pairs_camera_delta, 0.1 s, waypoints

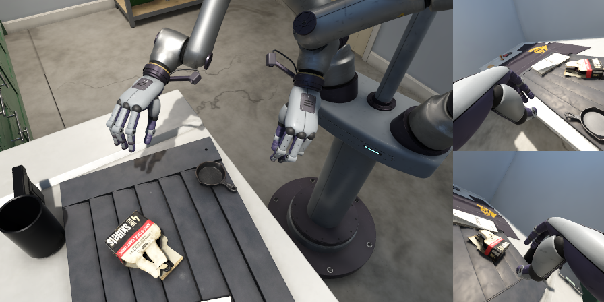R -206 -22 753, -18 93 32, -40 23 -89, 50, tips 17 18 137, 25 84 138, 5 84 138, -15 86 134. L 114 0 729, -30 70 65, -1 -68 74, 19, tips 17 -34 137, 24 -69 137, 6 -69 137, -11 -31 87. Camera 745, 1 -64 -77

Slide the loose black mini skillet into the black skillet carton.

R: position x=-12 y=+27 z=+3 rotation rx=-3.6 ry=-2.5 rz=+5.7 grip=+1 thumb thumb_x=+0 thumb_y=+0 thumb_z=+0 index index_x=+0 index_y=+0 index_z=+0 middle middle_x=+0 middle_y=+1 middle_z=+0 ring ring_x=+0 ring_y=+0 ring_z=+0 | L: position x=-16 y=+2 z=+19 rotation rx=-3.2 ry=+6.7 rz=+4.5 grip=+1 thumb thumb_x=+0 thumb_y=+1 thumb_z=+0 index index_x=+0 index_y=-1 index_z=+0 middle middle_x=+0 middle_y=+0 middle_z=+0 ring ring_x=+0 ring_y=+0 ring_z=+1
